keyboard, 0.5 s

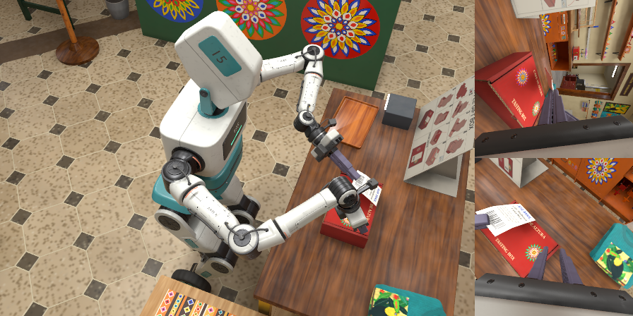R 369 1254 717, 39 91 10, 25 0 -97, 30. L 373 1227 887, 63 31 -71, 31 -94 -13, 0. Base. Camera 2233, -2 78 62, 100 2 0

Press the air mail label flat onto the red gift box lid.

L> a29 f26 s44 i6 q2 j12 x1
